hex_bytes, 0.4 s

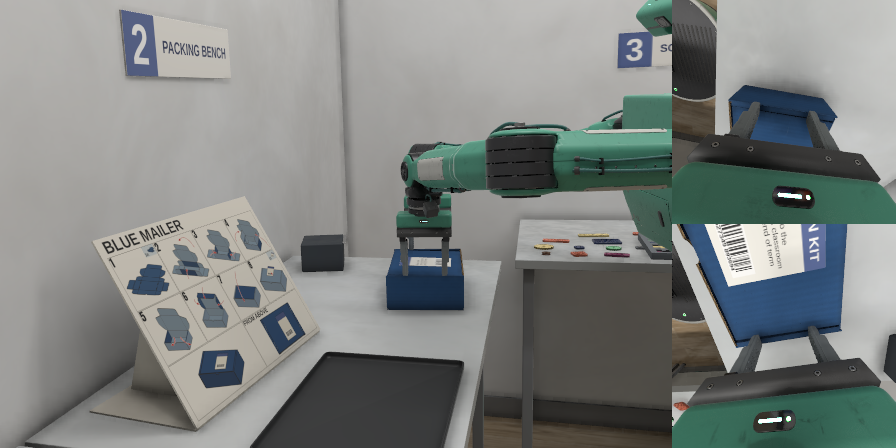R 208 361 1597, 0 100 0, -99 0 16, 70. L 170 362 1365, 0 100 1, -99 0 15, 70. Base. Camera 449, -1 19 98, 100 4 0

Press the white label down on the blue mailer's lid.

7A77EA5D87F080F7E25DC84C7F55DE7EE7F38005DE7FC8017FF
